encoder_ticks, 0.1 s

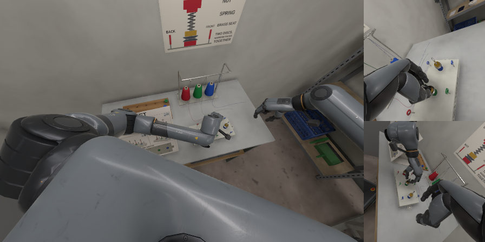R joints 35 69 -41 104 102 -62 -52, 531 -229 222, -1 0 -100, 15 99 -1, 21, tips 17 20 123, 26 72 125, 6 44 75, -13 40 67. L joints 30 27 -75 101 -2 -71 79, 468 -37 92, 1 -1 -100, -99 16 -1, 17, tips 16 -30 123, 25 -63 124, 6 -64 124, -13 -40 63. Torso joints 855. Base. Head 22 62. Camera 110 24 741, 44 17 -88, 37 -93 0
2443,2828,1577,3228,3210,1341,1453,21,17,20,123,26,72,125,6,44,75,-13,40,67,2389,2355,1192,3200,2026,1242,2942,17,16,-30,123,25,-63,124,6,-64,124,-13,-40,63,855,0,0,2048,2295,2754

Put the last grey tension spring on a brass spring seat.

2443,2828,1577,3228,3210,1341,1453,21,17,20,123,26,72,125,6,44,76,-13,40,67,2392,2359,1198,3218,2034,1227,2935,17,17,-30,124,25,-63,124,6,-64,124,-13,-40,66,855,0,0,2048,2295,2754
